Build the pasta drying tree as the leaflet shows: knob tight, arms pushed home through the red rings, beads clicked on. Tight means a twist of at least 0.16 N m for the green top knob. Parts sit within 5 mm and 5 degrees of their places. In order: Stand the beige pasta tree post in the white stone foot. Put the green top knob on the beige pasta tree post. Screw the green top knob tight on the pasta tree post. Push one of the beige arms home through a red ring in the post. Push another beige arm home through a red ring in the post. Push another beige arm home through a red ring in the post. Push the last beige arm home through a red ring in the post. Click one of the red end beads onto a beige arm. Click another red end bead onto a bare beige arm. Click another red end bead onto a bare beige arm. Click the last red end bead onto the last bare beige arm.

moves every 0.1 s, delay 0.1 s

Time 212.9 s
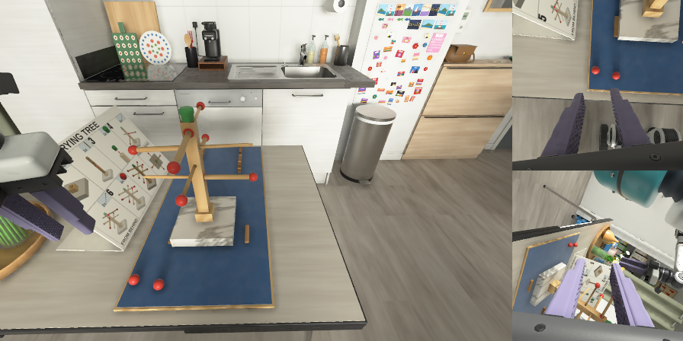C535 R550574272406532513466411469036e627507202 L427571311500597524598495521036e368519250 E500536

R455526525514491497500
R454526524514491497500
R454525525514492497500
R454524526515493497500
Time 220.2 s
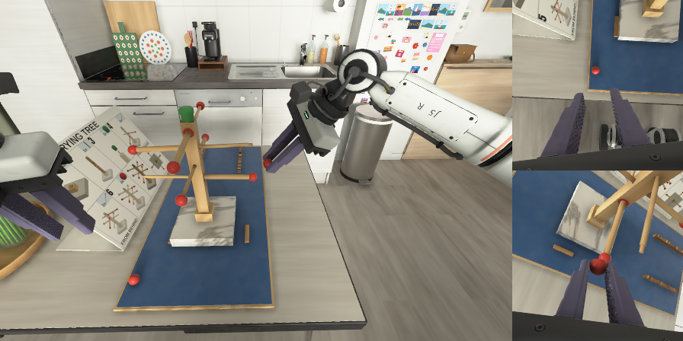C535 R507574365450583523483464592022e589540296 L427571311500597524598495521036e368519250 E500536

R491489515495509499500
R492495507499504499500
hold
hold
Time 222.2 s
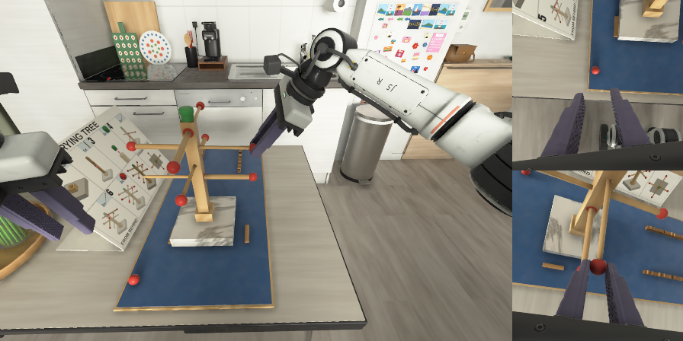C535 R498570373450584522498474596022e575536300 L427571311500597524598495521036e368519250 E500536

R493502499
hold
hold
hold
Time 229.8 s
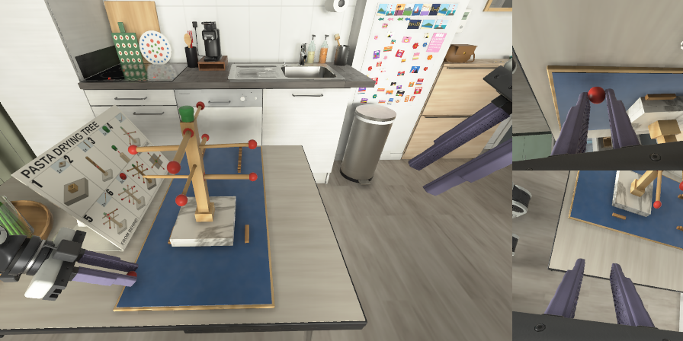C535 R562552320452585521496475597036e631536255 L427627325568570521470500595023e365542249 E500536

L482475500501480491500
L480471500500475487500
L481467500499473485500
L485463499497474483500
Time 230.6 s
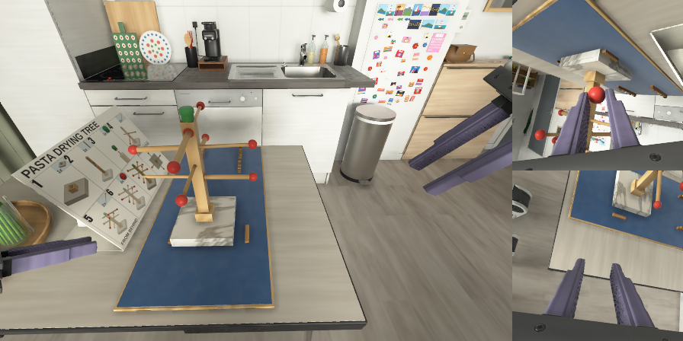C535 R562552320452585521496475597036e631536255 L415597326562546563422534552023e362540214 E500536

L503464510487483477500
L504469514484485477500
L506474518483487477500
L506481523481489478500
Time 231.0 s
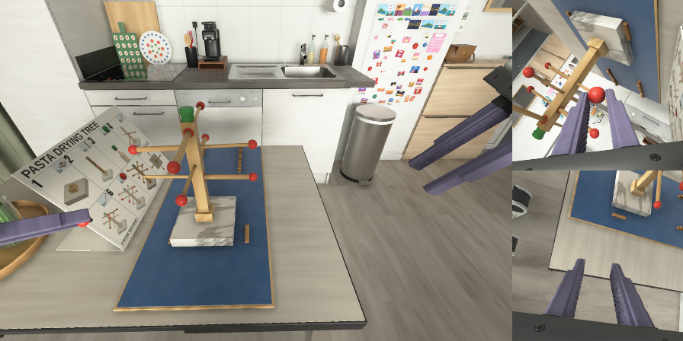C535 R562552320452585521496475597036e631536255 L416581331560540569430568522023e362537211 E500536

L505487527480490479500
L504494530479490479500
L503500533477490480500
L502507536476491481500
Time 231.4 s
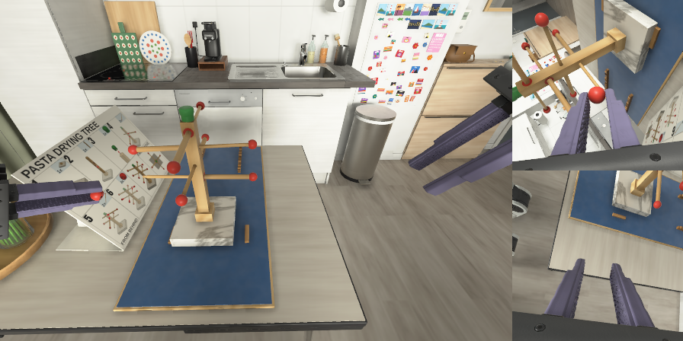C535 R562552320452585521496474597036e631536255 L418577343563542566455588487023e361537224 E500536

L500513538476491482500
L499518541475490484500
L498520542475491485500e515507554
L501521538478492487500
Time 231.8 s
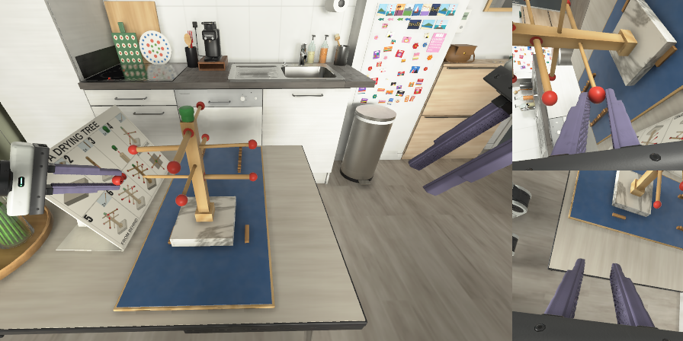C535 R562552320452585521496474597036e631536255 L419583361567548557483584448023e364543245 E500536

L503518532483493491500
L505513519489495495500
L506506508495498498500
L504501502499499500500
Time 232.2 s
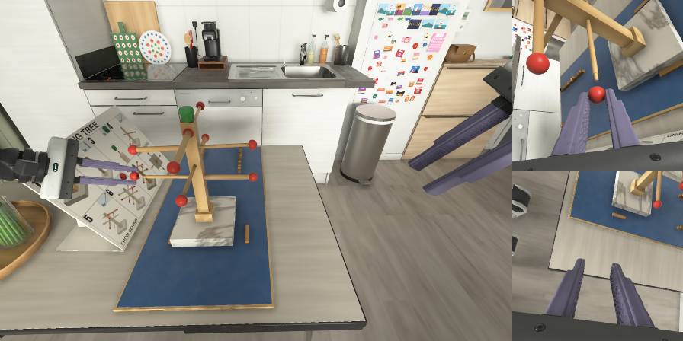C535 R562552320452585521496475597036e631536255 L420590372569552550498571429023e372545263 E500536

hold
hold
L499501500
hold
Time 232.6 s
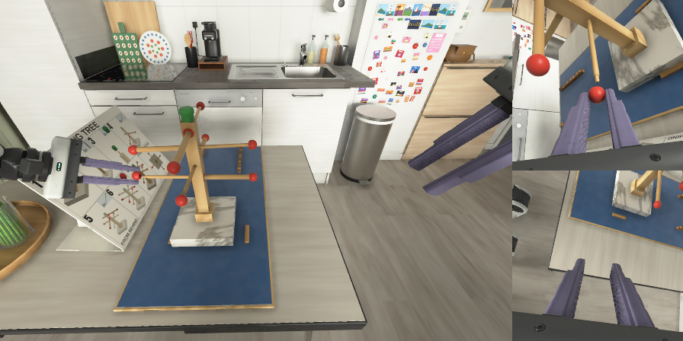C535 R562552320452585521496475597036e631536255 L421590372568552551498571429023e372545264 E500536

L501500499500499500500
L503499498
L504499498500499500500
L504500498500498500500
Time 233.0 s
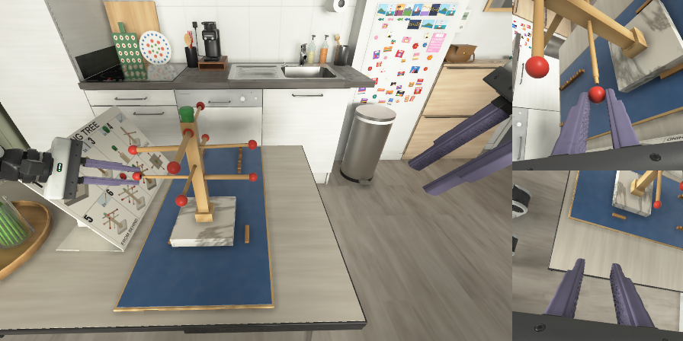C535 R562552320452585521496475597036e631536255 L422590372568553551499571429023e371545263 E500536

L503501498
L504501499
L504501500
L505501500
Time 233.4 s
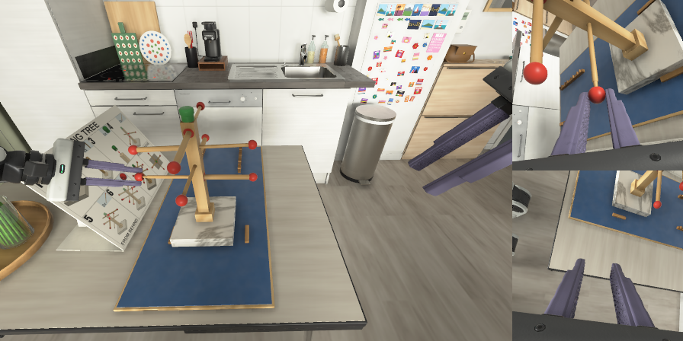C535 R562552320452585521496475597036e631536255 L424590371567552553500571429023e371545262 E500536

L504502500500500499500
L503504500500500497500
L502506501500500496500
L501507501500500496500
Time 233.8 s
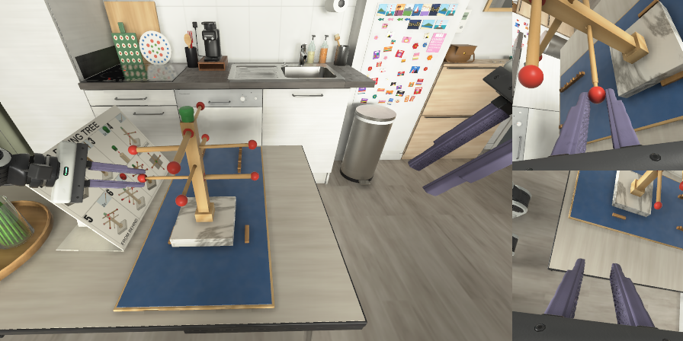C535 R562552320452585521496475597036e631536255 L425592371568551553502571429023e371546262 E500536

L503505500
L505503500500500499500
L506502500
L506502500
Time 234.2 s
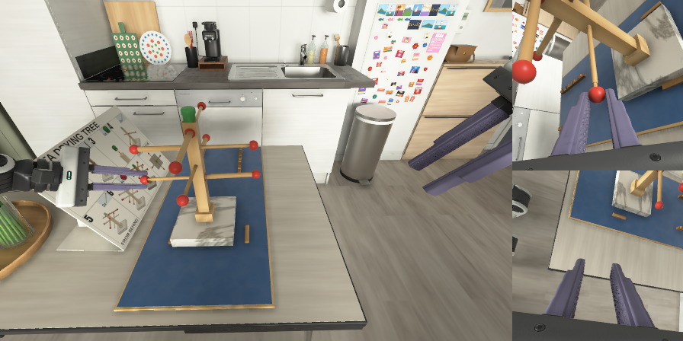C535 R562552320452585521496474597036e631536255 L426593372570548553505571429023e371548262 E500536

L505501499
hold
hold
hold
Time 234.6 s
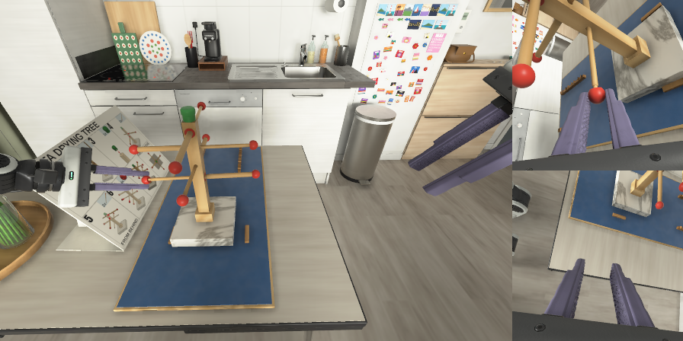C535 R562552320452585521496475597036e631536255 L427593372570548553505571429022e371548262 E500536

L503502500
hold
L503502500
L504502499
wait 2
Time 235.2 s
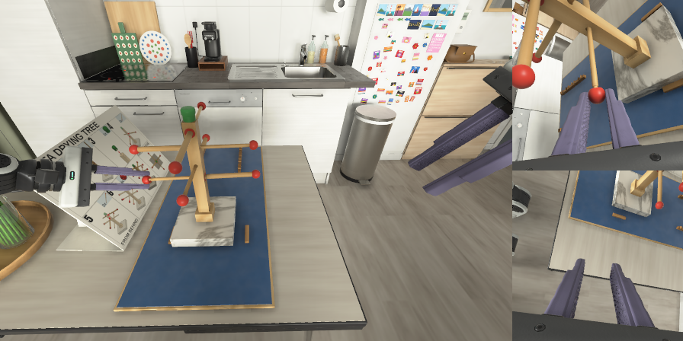C535 R562552320452585521496475597036e631536255 L427593372570548553505571430022e372548262 E500536

L503502500
hold
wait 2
L504503500
hold
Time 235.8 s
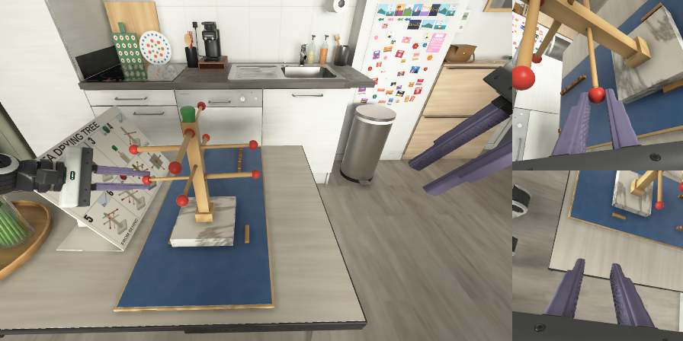C535 R562552320452585521496474597036e631536255 L428593372570548553505571430022e372548262 E500536

L505503499
hold
hold
hold
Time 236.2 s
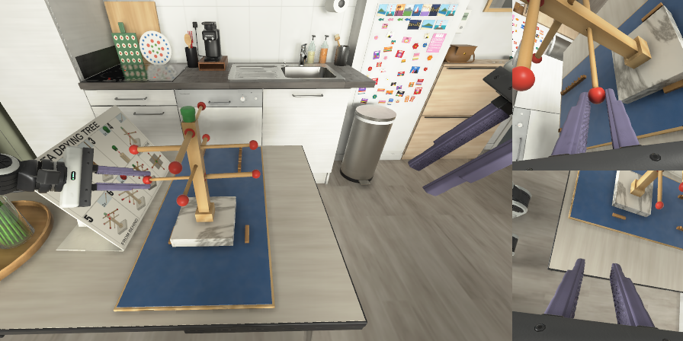C535 R562552320452585521496474597036e631536255 L428593372570548553505571430022e372548262 E500536

L504502499
L503501499500501501500
L503499499500501503500
L502497499499501503500
L500495500499501503500
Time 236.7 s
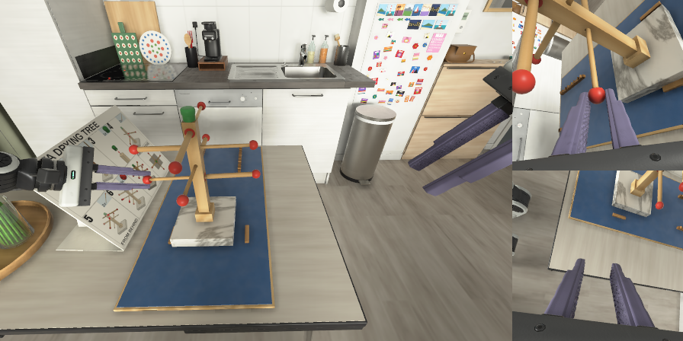C535 R562552320452585521496475597036e631536255 L428593371569550553503571430022e371547262 E500536

L497495500500501503500
L494496500
L491498499
L491498500
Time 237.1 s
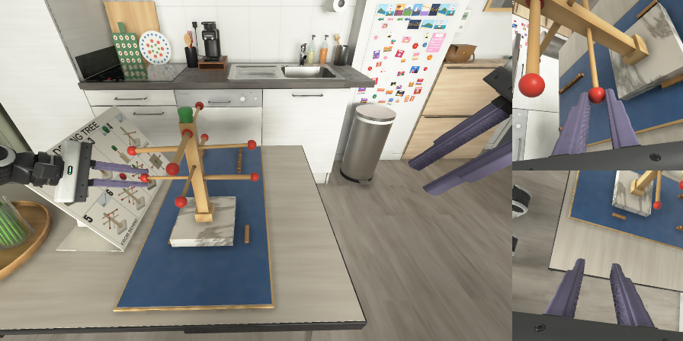C535 R562552320452585521496475597036e631536255 L426591371568552552500571429022e371546262 E500536

L492498500
L493498500
L494498500
hold
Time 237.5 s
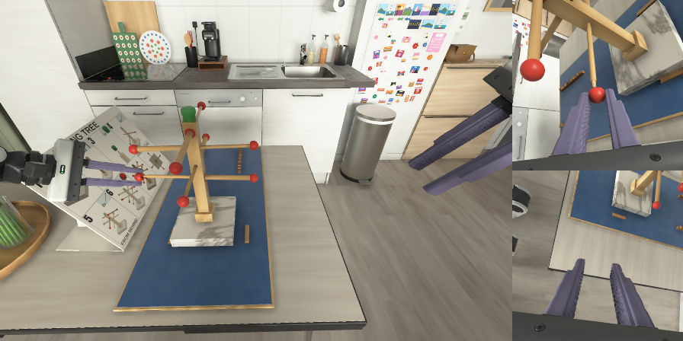C535 R562552320452585521496475597036e631536255 L423590371568552552500571429022e371546262 E500536

hold
hold
hold
hold
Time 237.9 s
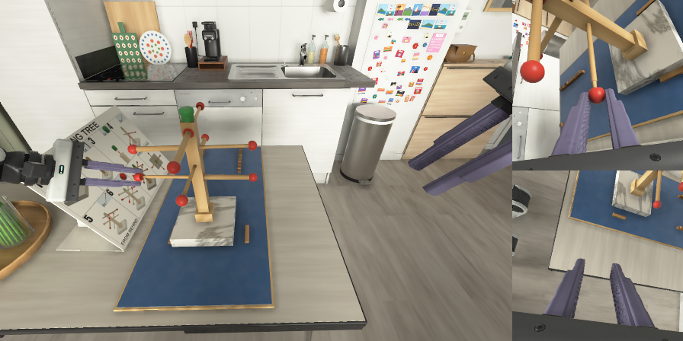C535 R562552320452585521496475597036e631536255 L423591371568552552500571429022e371546262 E500536

L501500501
L501499502500500501500
L502499502
L503500501
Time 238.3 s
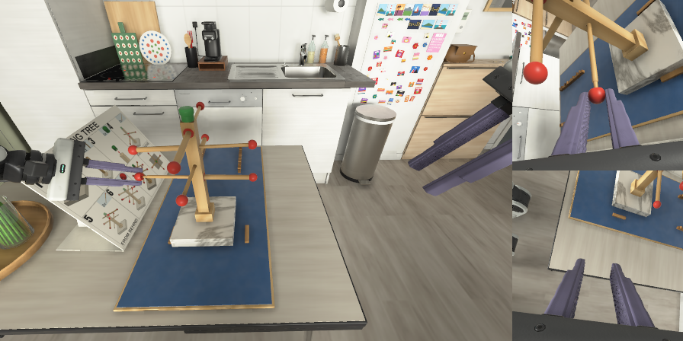C535 R562552320452585521496475597036e631536255 L423590372567553552500571429022e371546262 E500536

L504501500
L504501500
L503502500500500499500
L503504500500500498500
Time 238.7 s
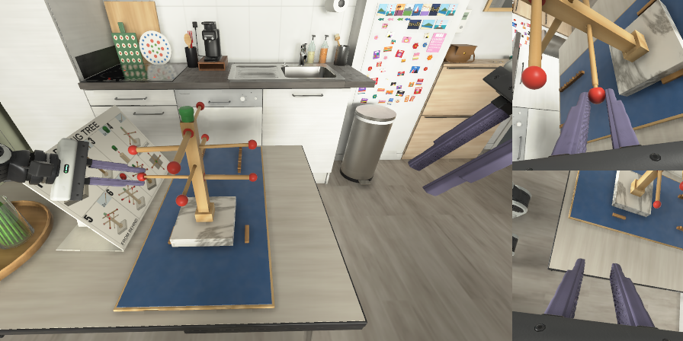C535 R562552320452585521496475597036e631536255 L425591372567553552500571429022e371546262 E500536

L502506500500500496500
L501507500500500496500
L503505500500500497500
L505502500e500498500
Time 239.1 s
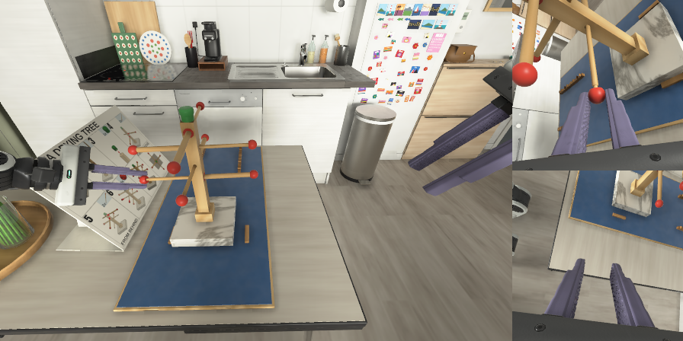C535 R562552320452585521496475597036e631536255 L426593372570549552503571429022e372548263 E500536

L506502500
L506502500
hold
L505503499
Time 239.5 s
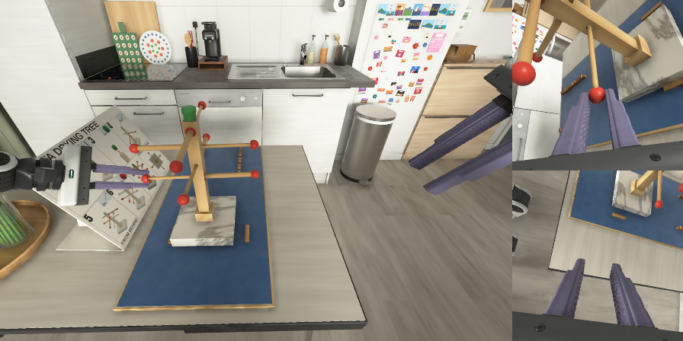C535 R562551320452585521496474597036e631535255 L427593372570548553504571430022e372547263 E500536

hold
L504503499
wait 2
L505503499
hold
L506504499
hold
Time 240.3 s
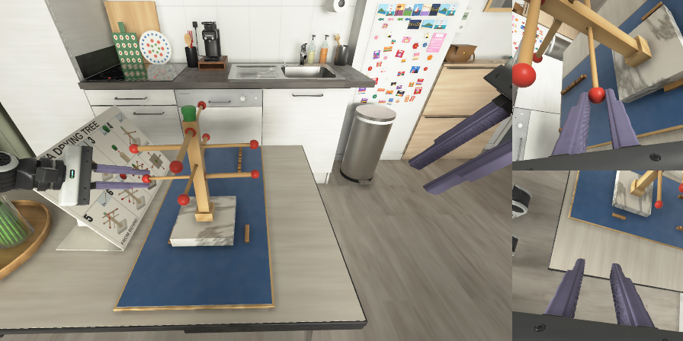C535 R562551320452585521496474597036e631536255 L428593372570548553505571430022e372547263 E500536

hold
L506504499
L507504499
hold
L508504499
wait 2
L507503498
L506502498499502501500
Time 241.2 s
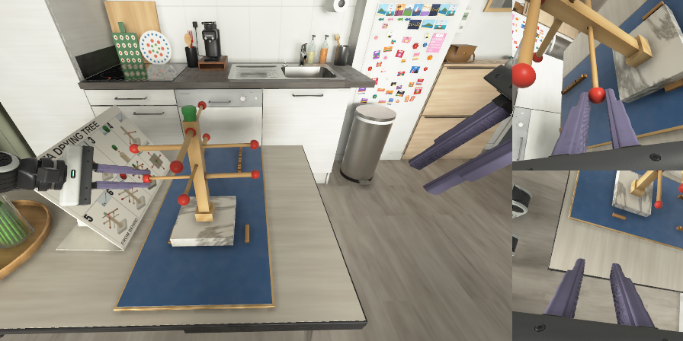C535 R562551320452585521496474597036e631536255 L428593373569548554505571430022e372547263 E500536

L504500498499502503500
L502498498498502504500
L498497498499502503500
L495497499499502502500
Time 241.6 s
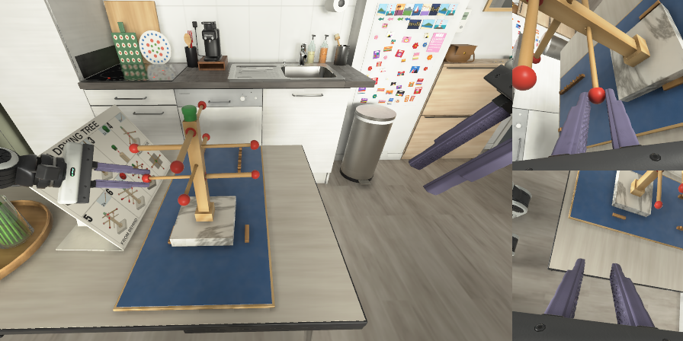C535 R562551320452585521496475597036e631535255 L428592372568551552501570429022e372546263 E500536

L491498500
L490498499
L492499500
L494499500
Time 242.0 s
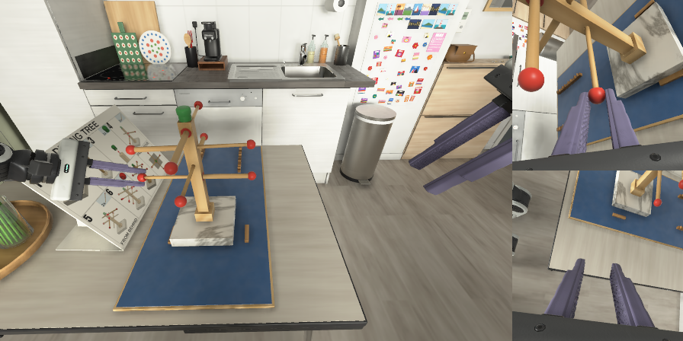C535 R562551320452585521496475597036e631535255 L425591371568553550499570428022e372545263 E500536

hold
L499500500
hold
hold
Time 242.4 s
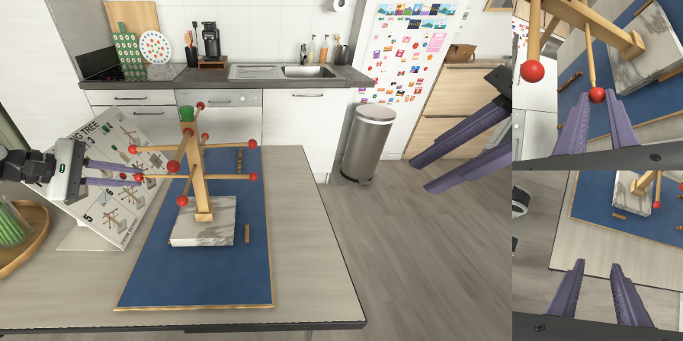C535 R562551320452585521496475597036e631535255 L423591371568553550499570428022e372545263 E500536

hold
L499498501501499500500
L499496501502498500500
L501497500
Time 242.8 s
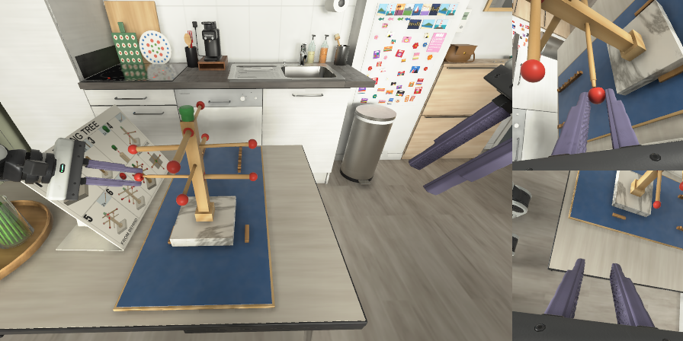C535 R562551320452585521496475597036e631535255 L423590372568553551499570429022e371545263 E500536

L503498500
L504500500
L505501500
L505502500
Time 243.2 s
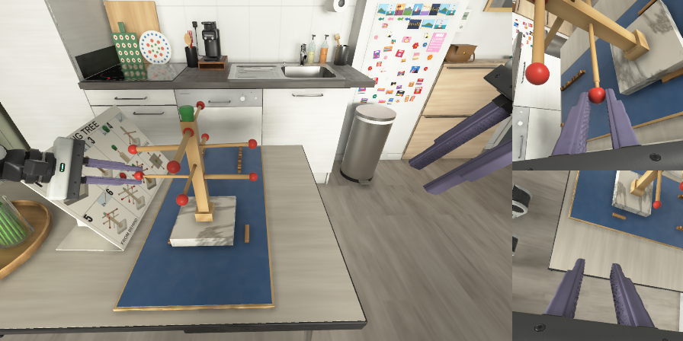C535 R562551320452585521496475597036e631535255 L424590372567552553500571430022e371545262 E500536

L504504500500500499500
L503507500500500497500
L501508500500500495500
L502506500
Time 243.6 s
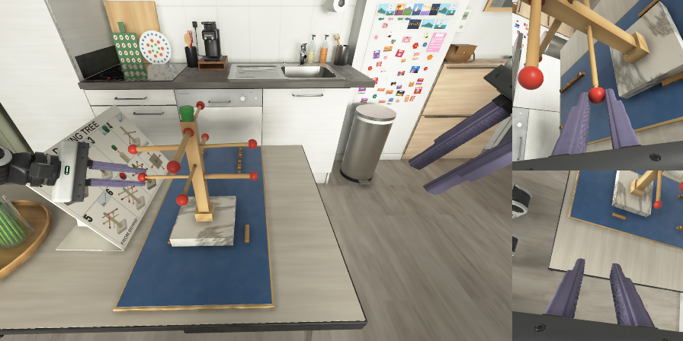C535 R562551320452585521496475597036e631535255 L426591372568551552502571429022e371546262 E500536

L504503501501499498500
L506502500
L506502500
L505502500499501500500
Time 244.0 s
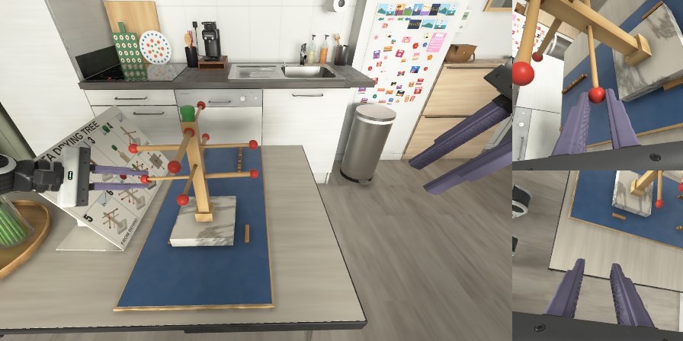C535 R562551320452585521496474597036e631535255 L427593372570547554505572430022e371548262 E500536

hold
L504502499
hold
hold
L504502499
